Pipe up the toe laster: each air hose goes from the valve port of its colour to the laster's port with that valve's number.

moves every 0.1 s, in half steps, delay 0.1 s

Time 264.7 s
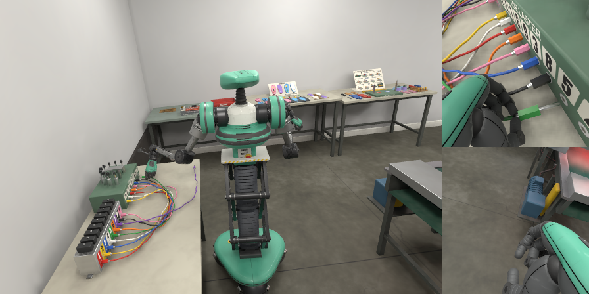C524 R626686713491594532599512491007t518531606i518563608m506543574r490540566l478539560e598690633 L347732660465593509493488599000t517463606i519446608m506455562r490457555l478458551e426681626

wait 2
L497500499
L494498496
L490498498
L487500500
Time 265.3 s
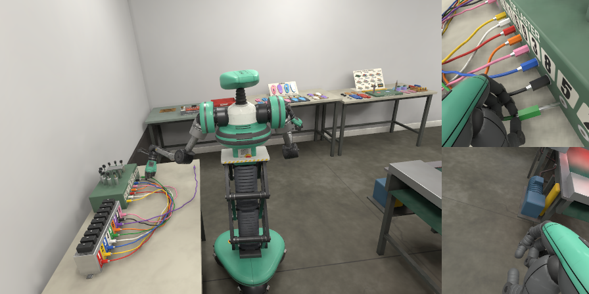C524 R626686713491594532599512491007t518531606i518563608m506543574r490540566l478539560e598690633 L346731659465593508493488599000t517463606i519446608m506455562r490457555l478458551e426680626

L484498508
L485496516t502484491i503516490
L491498513t503482488i504518487
Lt504479486i505520485
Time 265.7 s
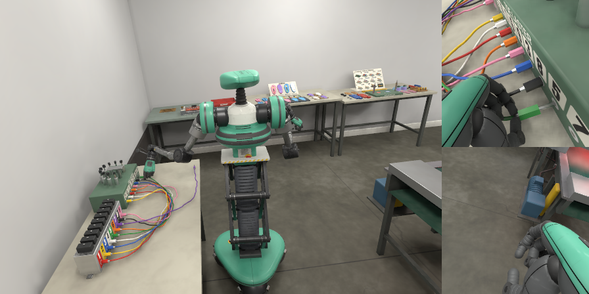C524 R626686713491594532599512492007t518531606i518563608m506543574r490540566l478539560e598690633 L343731661465593508493488599000t517462606i519446608m506455562r490457555l478458551e424679629

Lt504477483i505523482
L499498503t504475481i506524480
L496500502t505473478i507526477
L487500502
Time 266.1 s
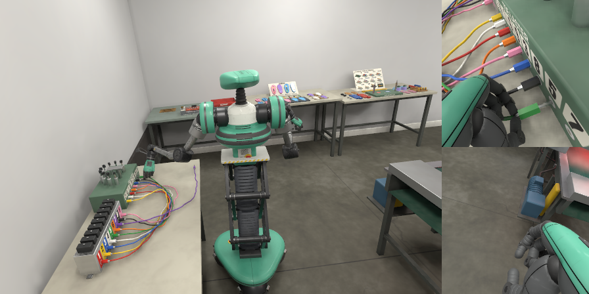C524 R626686713491594532599512492007t518531606i518563608m506543574r490540566l478539560e598690633 L343731661465593508493488599000t517462606i519446608m506455562r490457555l478458551e424679629

L477498502i507526478
L469494499t505473479e477482509
L464492499
L468496498
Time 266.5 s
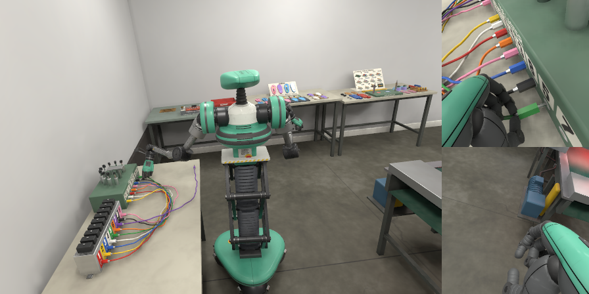C524 R626686713491594532599512491007t518531606i518563608m506543574r490540566l478539560e598690633 L341731661466594508492489599000t516461606i519445608m506455562r490457555l478458551e421677631

L464494499
L462494500
L462496498
L467496500
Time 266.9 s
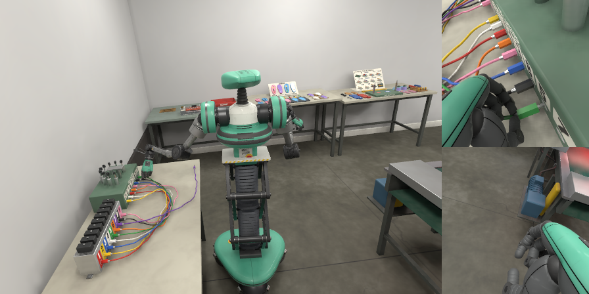C524 R627686713491594532599512491007t518531606i518563608m506543574r490540566l478539560e598690633 L340731661466594508492489599000t516461606i519445608m506455562r490457555l478458551e420676631

L473498500
L480500501
L485500501
L486500498
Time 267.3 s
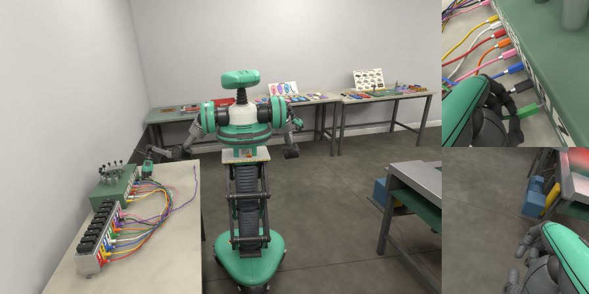C524 R626686713491594532599512492007t518531606i518563608m506543574r490540566l478539560e598690633 L340731661465593508492488599000t516461606i519445608m506455562r490457555l478458551e421677631

hold
hold
L477498498
L471496496
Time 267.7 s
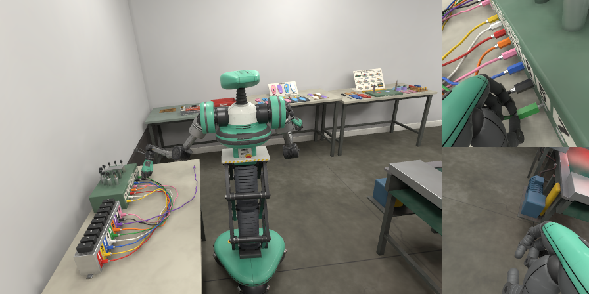C524 R626686713491594532599512491007t518531606i518563608m506543574r490540566l478539560e598690633 L340731661465593508492488599000t516461606i519445608m506455562r490457555l478458551e421677631

L466496494
L463494493
L463492496
L462490498
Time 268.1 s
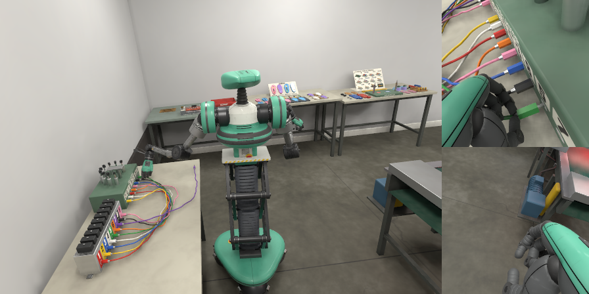C524 R627686713491594532599512491007t518531606i518563608m506543574r490540566l478539560e598690633 L340731661466594508492489599000t516461606i519445608m506455562r490457555l478458551e420676631

L461492501
L470496503
L477498498
L475500494
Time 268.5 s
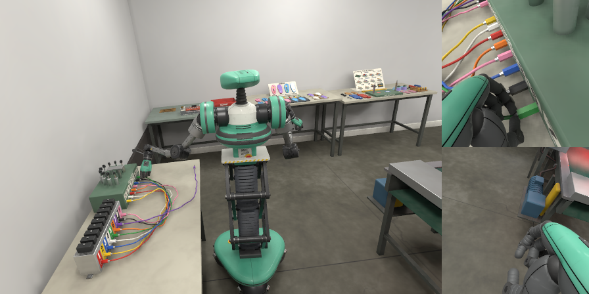C524 R626686713491594532599512492007t518531606i518563608m506543574r490540566l478539560e598690633 L338731661466594508492489599000t516461606i519445608m506455562r490457555l478458551e419675632

L473498495
L476496496
L483498497
L490500498
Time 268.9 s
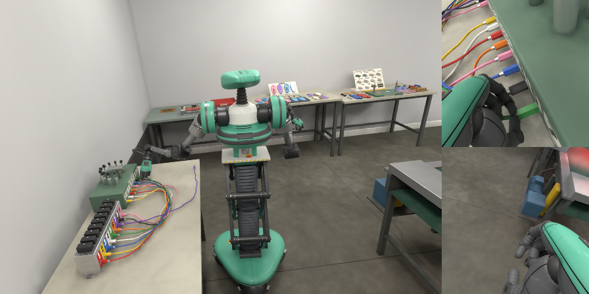C524 R626686713491594532599512491007t518531606i518563608m506543574r490540566l478539560e598690633 L338731661466594508492489599000t516461606i519445608m506455562r490457555l478458551e420675632

L496502497
L501502497
L501502497
hold
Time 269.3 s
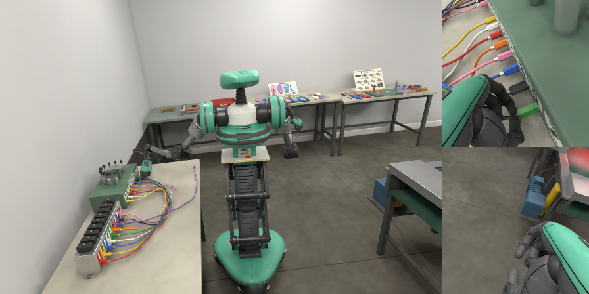C524 R625686713491594532599512492007t518531606i518563608m506543574r490540566l478539560e598690633 L338731661465593508492488599000t517461606i519445608m506455562r490457555l478458551e420676631

hold
Lt505476481i506525480m500500501r500500501l500501501
Lt503487491i503513491m500501505r500502504l501502503
Lt501501499i500498498m500502510r500503508l501501505
Lt501508502i499492500m500501506r500502505l501501505
Lt501508502i499491500m500500503r500501504
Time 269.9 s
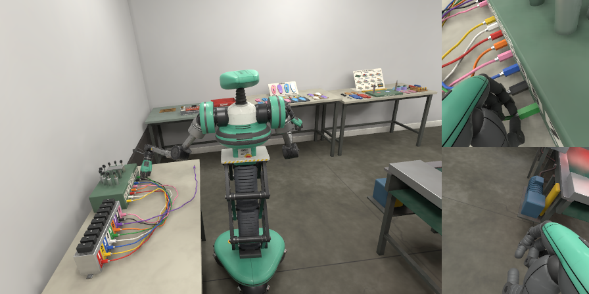C524 R626686713491594532599512491007t518531606i518563608m506543574r490540566l478539560e598690633 L338731661465593508493488599000t517463606i519444607m506457569r490460561l478460555e420676631

Lt500507501i499492501m500500502r500500504
Lt500502500i499492502m500500502r500500504l500500502
Lm500500502r500500505
L504492498t500499499i499493502m500500502r500500504l500500502
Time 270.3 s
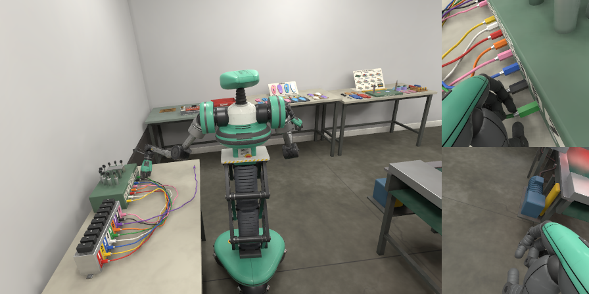C524 R626686713491594532599512491007t518531606i518563608m506543574r490540566l478539560e598690633 L338731662465593508493488599007t518470607i518439607m506457572r490460565l478460558e420676632

L510472502m500500502
L524456513500510500500r500499500
L541448529500526500500i500501500r500500498l501501501
L560452538498540501500i500504499e522518449
